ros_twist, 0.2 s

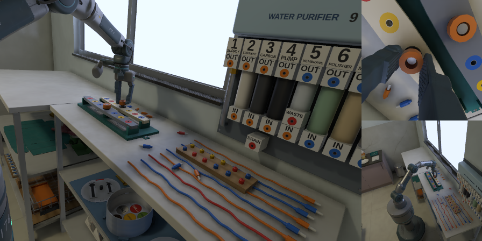R 533 474 918, -1 -1 -100, -84 55 0, 30. Base. Camera 292 -493 1197, 50 80 -33, 87 -48 15

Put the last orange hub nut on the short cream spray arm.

twist: {linear: {x: 0.026, y: 0.017, z: 0.000}, angular: {x: 0.00, y: 0.00, z: -1.95}}
gripper: {position: 0.020}
cmd_vel: {linear: {x: 0.000, y: 0.000}, angular: {z: 0.00}}
